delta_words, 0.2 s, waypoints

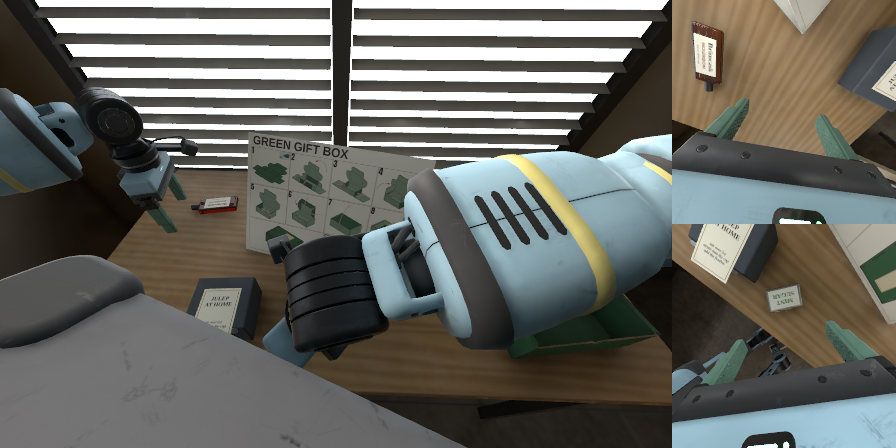R -45 374 122, -20 96 18, 66 0 75, 110. L -355 377 379, 0 100 0, 22 0 -98, 93. Base. Head 22 48. Camera 539, 0 74 67, 100 0 0

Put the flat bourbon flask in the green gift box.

R right 1 near 1 tipaway 0 L right 1 B501514494 E497499
